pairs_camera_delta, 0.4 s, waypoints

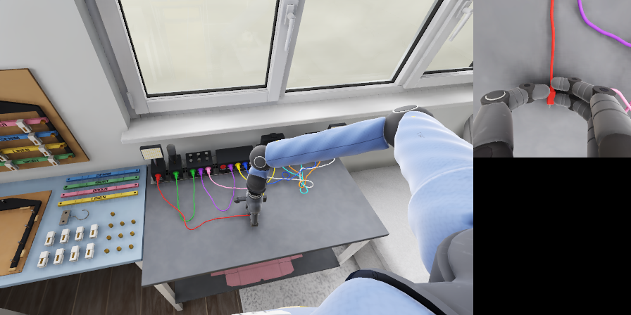R 69 262 1048, -2 67 74, -6 -74 67, 3, tips 0 -15 158, 15 7 160, -15 13 160. Base. Head -16 49. Camera 960, 4 -66 -75

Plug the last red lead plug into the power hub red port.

position x=-14 y=-38 z=-31 rotation rx=-1.6 ry=-5.8 rz=-6.6 grip=-3 thumb thumb_x=+0 thumb_y=+14 thumb_z=-8 index index_x=+0 index_y=-13 index_z=-7 middle middle_x=+0 middle_y=-12 middle_z=-7 | base forward=+0 left=+0 turn_left=+0.0
